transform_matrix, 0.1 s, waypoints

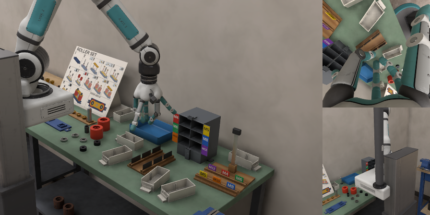R 356 -292 218, 0 0 -100, 0 100 0, 13, tips 0 -15 147, 110 -36 132, 9 12 147, -9 12 147, -110 -36 132. Base. Camera -656 -1261 852, 69 61 -38, 68 -73 4
matrix: -1.000 0.000 -0.001 0.356 0.000 1.000 0.000 -0.292 0.001 0.000 -1.000 0.218; gripper: 0.013; thumb: 0.000 -0.015 0.147; index: 0.110 -0.036 0.132; middle: 0.009 0.012 0.147; ring: -0.009 0.012 0.147; little: -0.110 -0.036 0.132
base: 0.000 0.000 0.000

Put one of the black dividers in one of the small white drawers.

matrix: -1.000 0.000 -0.001 0.356 0.000 1.000 0.000 -0.292 0.001 0.000 -1.000 0.206; gripper: 0.014; index: 0.114 -0.037 0.128; little: -0.114 -0.037 0.128
